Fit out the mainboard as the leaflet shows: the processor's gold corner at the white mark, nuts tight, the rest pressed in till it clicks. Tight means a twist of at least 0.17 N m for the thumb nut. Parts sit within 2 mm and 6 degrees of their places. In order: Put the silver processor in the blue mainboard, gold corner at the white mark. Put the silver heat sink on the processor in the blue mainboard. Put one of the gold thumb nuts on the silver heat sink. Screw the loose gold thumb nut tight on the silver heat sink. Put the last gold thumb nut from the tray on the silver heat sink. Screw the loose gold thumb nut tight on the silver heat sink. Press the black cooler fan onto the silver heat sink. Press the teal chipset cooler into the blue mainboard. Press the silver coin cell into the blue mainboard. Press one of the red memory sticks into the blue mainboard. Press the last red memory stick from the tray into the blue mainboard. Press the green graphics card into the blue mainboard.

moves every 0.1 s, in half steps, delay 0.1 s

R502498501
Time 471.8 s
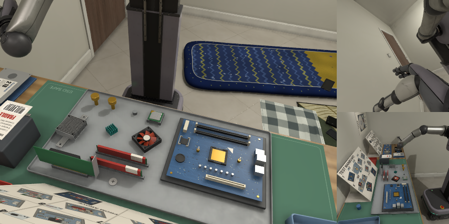C547 R375587431408500539537473589081t513490603i518589604m503590605r489590602e436552444

R502492501
R503478502e501482498
R503460502e500462500
R503442502e502444501
R503436502e500440500
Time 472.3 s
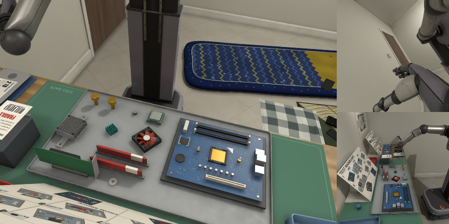C547 R375584431408500539537473589081t513490603i518589604m503590605r489590602e436550444

R502436501e500440500
R502442501e500446500
R502456501e498456499
hold
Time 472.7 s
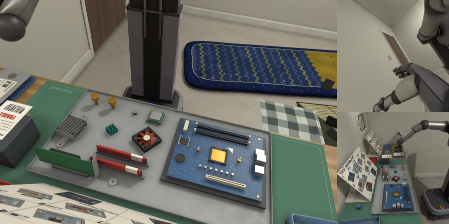C547 R375574431408500539537473589081t513490603i518589604m503590605r489590602e436540444

hold
hold
hold
hold
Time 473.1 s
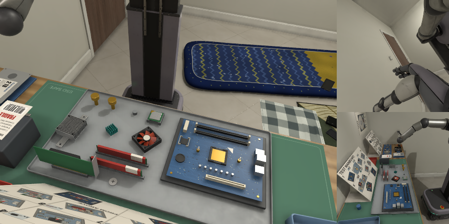C547 R375572431408500539537473589081t513490603i518589604m503590605r489590602e436537444

R503496502
B502504501
B506512503
B511520505
B515528507
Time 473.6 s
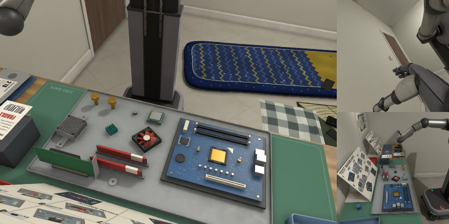C547 R376572430408501539537473589081t513490603i518589604m503590605r489590602e438537443

B519535508
B522542510
B526548511
B528554513
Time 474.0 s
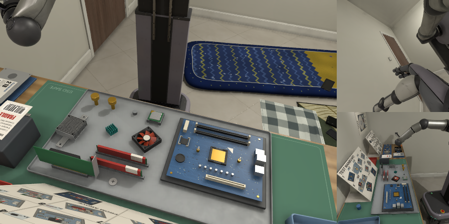C547 R391571417407500537535473590081t513490603i518589604m503590605r489590602e452537432

B530558514
B532562515
B534564515
B534566515
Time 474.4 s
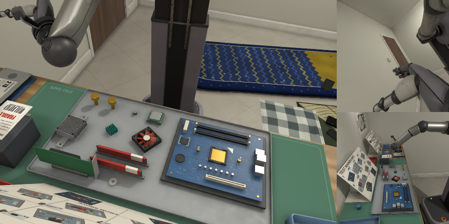C547 R416571398406500533532473591081t513490603i518589604m503590605r489590602e477537415

B534566516
B534565516
B534563515
B532561514
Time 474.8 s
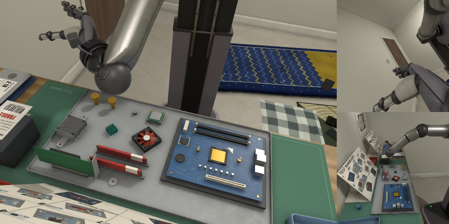C547 R447571376404500529527473592081t513490603i518589604m503590605r489590602e506537396

B530558514
B527553513
B525547511
B522540510
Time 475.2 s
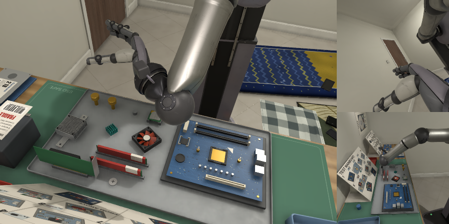C547 R474571358403500525524473593081t513490603i518589604m503590605r489590602e532537381

B518534508
B514527506
B510519504
B506510503
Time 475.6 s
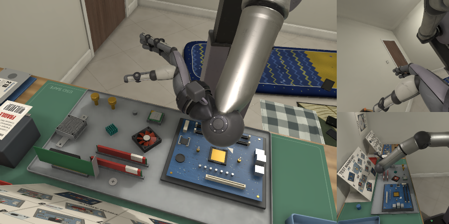C547 R491571348403500523522473594081t513490603i518589604m503590605r489590602e549537372

hold
hold
hold
hold
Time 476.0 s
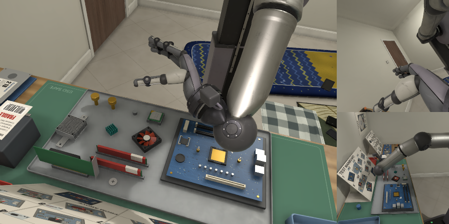C547 R494571346402500522521473594081t513490603i518589604m503590605r489590602e552537370

hold
hold
hold
hold
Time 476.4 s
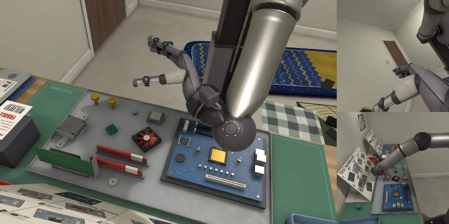C547 R494571346402500522521473594081t513490603i518589604m503590605r489590602e552537370

Ri499500500m500496500r500499500
Ri498500500m500476497r500485501
Ri496500500m501455480r501459492
Ri496500500m501454466r502447467
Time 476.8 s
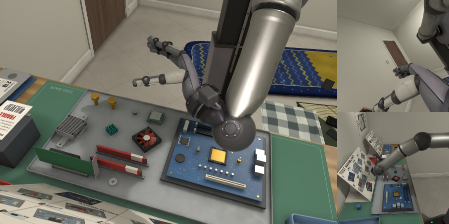C547 R494571346402500522521473594081t513490603i517589604m503583605r489587603e552537370

Rm501471462r502461457
Rr502483465
Rr501497484
Rm501500496r500499494
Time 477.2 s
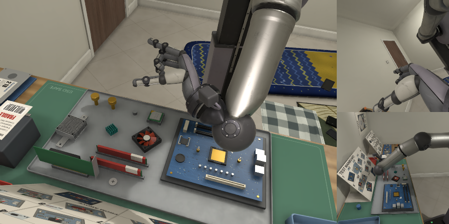C547 R494571346402500522521473594060t513490603i513588604m505537566r492534563e552537370

R500498503t500503501i500497501r500500495
R487500500504496495500t500509500i499490497
R470504496507490491500t500511496i500488493
R448510492514484483500t500512493i500488489
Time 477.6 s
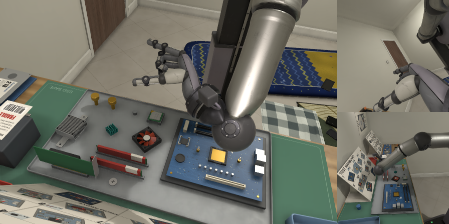C547 R494572346402501522521472594055t513492604i513583605m505537563r492533556e552537370

R430516488516478477500t500512487i500490488
R422520486520474472500t500511490i500490493
R421524484522472469500t500511493i501490497
R425526482525470469500t501509497i501497499
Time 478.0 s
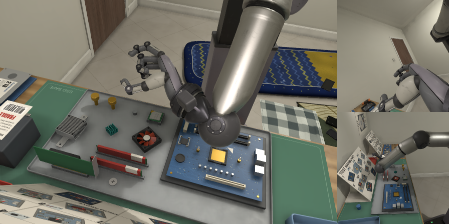C547 R483574344401511512507463593031t513509593i513567592m506537563r492534555e548535370

R428530481526470467500t500503499i500496499
R435532482526470467500t500505498i501492497m500500498r500500499
R440534483526468467500t500502500i500498500m500499500r500500501
R448534482525468469500
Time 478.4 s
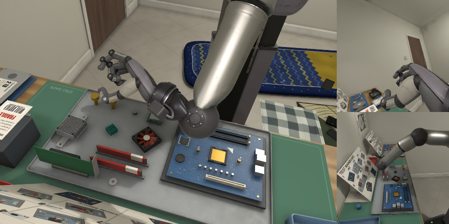C547 R471580340404528498484451585020t513516590i514561591m506537562r492534555e543533371

R452536483525468469500t500501500i500499500r500501500e483486505
R458538482525468469500t501500500i500501500
R464538481525468469500
R471538482524468470500t500499500
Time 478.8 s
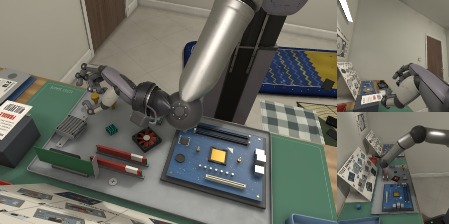C547 R462587336412546487460444573016t514519590i514559591m506536562r492534555e540531371

R475538483524468470500i500501501r500499501
R481540485524466470500
R487540484524466470500
R492540484522464472500
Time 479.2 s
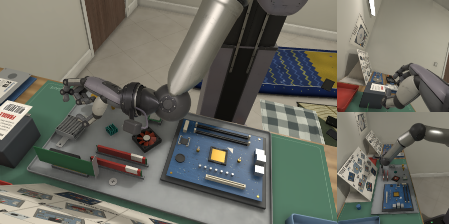C547 R457594333425563480438444555018t514518590i514561592m506536562r492534556e536529373

R497540485522464472500
R501538486522464472500
R506536487521464471500
R512536489520462472500
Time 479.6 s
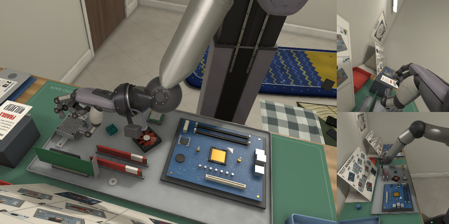C547 R457602330441577475420450534018t514518590i514561592m506536562r492533556e533526374

R516534490518462474500
R520532491520460475500
R523530490519460476500
R527526491517458475500e492486507
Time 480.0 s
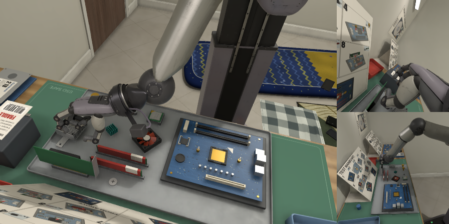C547 R459609328459588474409461510018t514518590i514561592m506536562r492533556e530524375

R531524494516458477500e491484508
R534522496516458477500
R538520497515458478500
R540518498515456478500
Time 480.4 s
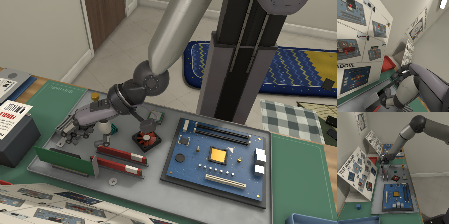C547 R464613326478594475405473484018t514518590i514561592m506536562r492533556e528521377

R544514499512456479500
R546510500511454480500
R547506502509454482500
R549504503508452483500
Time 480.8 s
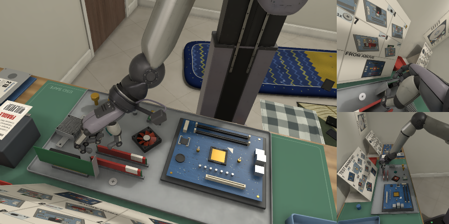C547 R472617326495598479410487459018t514518590i514561592m506536562r492533556e521517381

R550502504508452483500
R551498507507452485500
R551496510505452484500
R551492510504452485500
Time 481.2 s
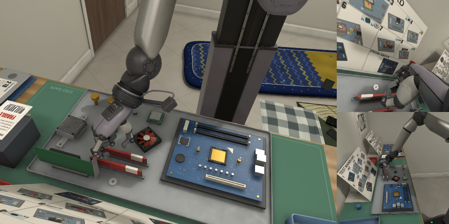C547 R480618326509598485423497436018t514518590i514561592m506536562r492533556e511515388

R550492514503452487500
R549488516502450488500
R549488519500450490500
R548484520499450492500
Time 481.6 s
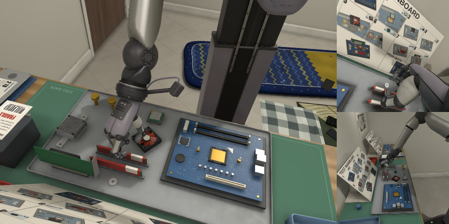C547 R488617328520598491444504417018t514518590i514561592m506536562r492533556e502514397

R545484520496450492500
R544482522496450492500
R541482525495450493500
R539482528495450496500
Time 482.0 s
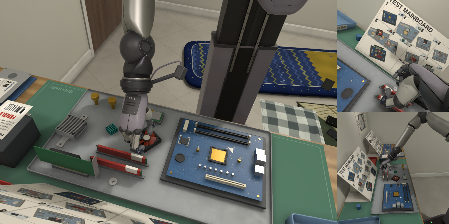C547 R496614332526596497470505405018t514518590i514561592m506536562r492533556e494516405

R538482530495450496500
R535482533494450498500
R531484535492450497500
R529484538491450498500
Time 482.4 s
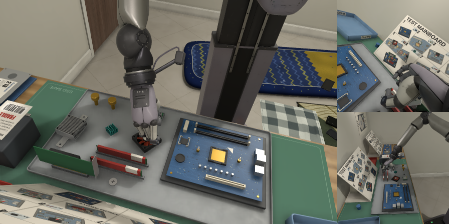C547 R502611336528596502499502400018t514518590i514561592m506536562r492533556e488519413

R526486538492450501500
R522488540490450503500
R521490542490450503500
R515494542489452504500
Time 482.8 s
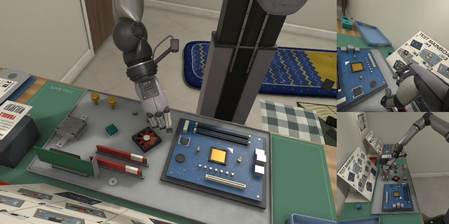C547 R506609343527596505527497404018t514518590i514561592m506536562r492533556e484522420

R511496544491452505500
R507500546489452507500e491510524
R506502548489450507500e496500518
R501506550488450508500e502490507
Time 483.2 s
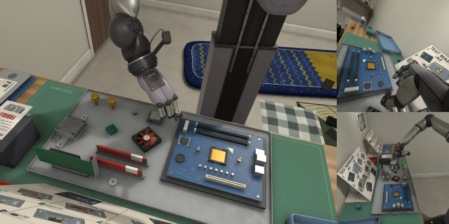C547 R508609350523597506553493415018t514518590i514561592m506536562r492533556e482525426

R497510549490452510500e506484499
R495508535492466507500
R498504519496482505500
hold
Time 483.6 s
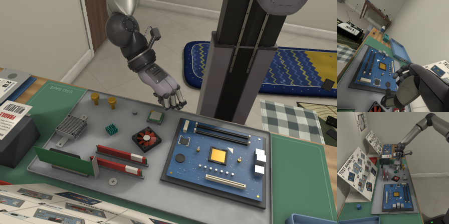C547 R507610358517598505573491433018t514518590i514561592m506536562r492533556e482523427

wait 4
R503498500
hold
hold
R498506519496484505500e502494497
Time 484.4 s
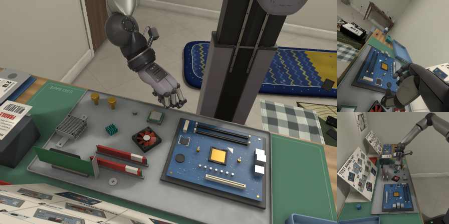C547 R507610358516599505575491435018t514518590i514561592m506536562r492533556e482523427

R490516535493468509500e505488494
R483528550490456513500e507486488
R479540555492454514500e508492481
R476556553493456515500e507500475
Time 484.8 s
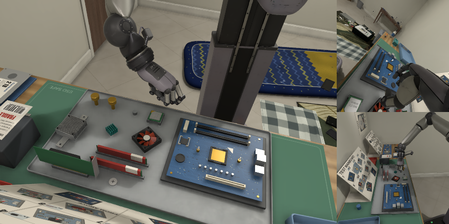C547 R505613364510599503585493449018t514518590i514561592m506536562r492533556e483521426

R474568549493460515500e501516476
R476576543494466513500
R480578535496472512500
R487568523
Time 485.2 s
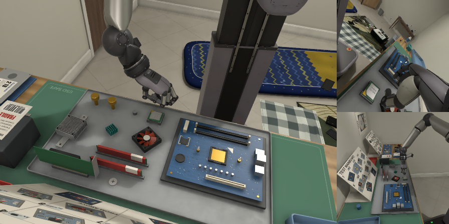C547 R501625371502600501595499469018t514518590i514561592m506536562r492533556e483523422

R494554511499490504500
R499532504
hold
hold
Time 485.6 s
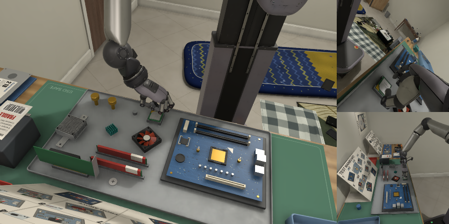C547 R499633374499600500597501475018t514518590i514561592m506536562r492533556e482531421

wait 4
R502506501499502502500
R502516501
R502524501
R502526501500502500500
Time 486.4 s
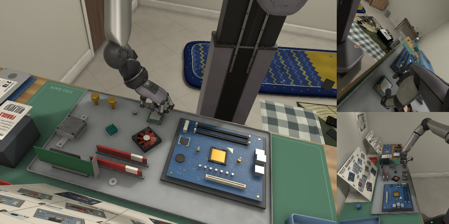C547 R499635374499600500597501474018t514518590i514561592m506536562r492533556e481532421

R500524500
R500520500
hold
R502506501499500502500
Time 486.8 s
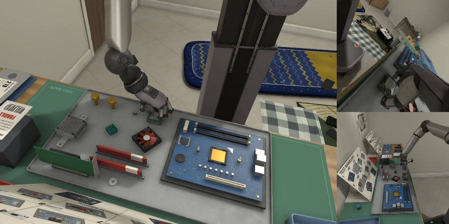C547 R499639374499600500596501473018t514518590i514561592m506536562r492533556e481536421

hold
hold
hold
Rt500504500i500496500
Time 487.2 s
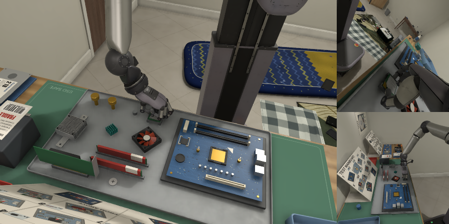C547 R499640374498600499596502473018t514518590i514560591m506536562r492533556e481536421

Ri500495500
Rt501504500
Rt501500500i500499500
Rt500502499i500497499m500500499r500500499
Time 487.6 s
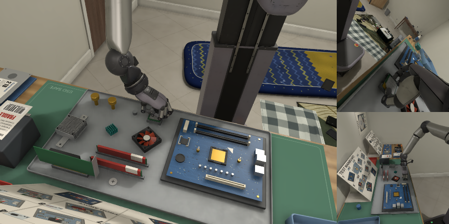C547 R499640374498600500596501473015t514520591i514558592m506536562r492533556e481536421

Rt500503499i501496499m500500498r500500498
Rt500504499i501495499m500500497r500500497
hold
Rm500500498r500500498
Rm500500498r500501498
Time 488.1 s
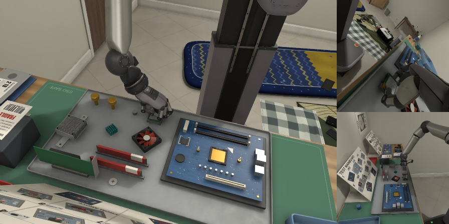C547 R499640374498600500596501473015t514520591i514558592m506536559r492533553e481536421

R502498501
R502494501
R500492500
R500486500
R500482500t500505498i501494497m500501498r500500499
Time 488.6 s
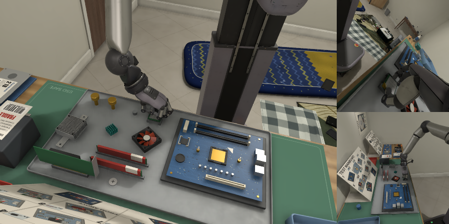C547 R499639374498600500596502473015t514520591i514558592m506536558r492534551e481536421

R502478501t501506498i501492497r500501498
R500478500t501505498
R500482500i501493498m500500498r500501498
Rt500502500i501496499
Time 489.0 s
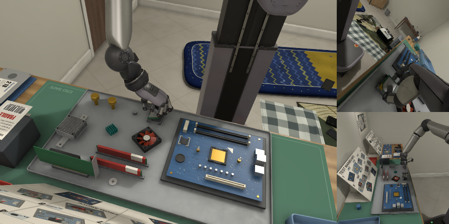C547 R499636374498600500596502474007t515526589i515554590m506537556r492535550e481533421

Rt500500501i500498500m500500499
R502498501t500500501i500499501m500500501r500499501
Rt500502500i500498500
Rt500501502i500499502m500500507r500498507
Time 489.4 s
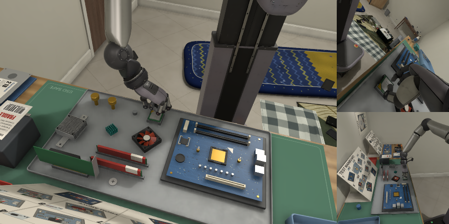C547 R499635374498600500596502473003t515528589i515550590m506537555r492535549e481532422

Rt500503502i500497502
Rt500503502i500497502
Rt499504500i500496500
Rt499496500i499506500
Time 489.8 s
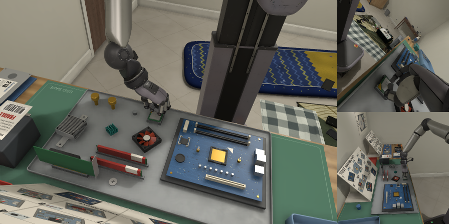C547 R499635374498600500596502473000t515531591i515547592m506537562r492533556e481532422

Rt499487500i498515500
Ri498514500
hold
hold
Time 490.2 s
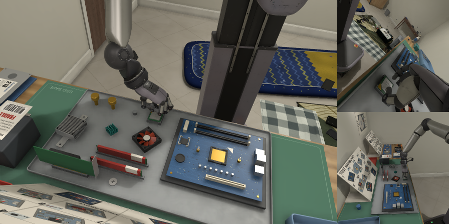C547 R499635374498600500596502473015t514520591i514559592m506537562r492533556e481532422

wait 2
R500504500
R500512500
R500518500
R502520501
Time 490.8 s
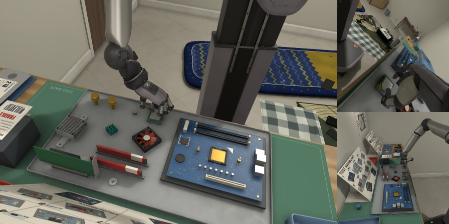C547 R499636374498600500596502474018t514518591i514561592m506537562r492533556e481532422

R502518501
R503514500
R503510500
hold
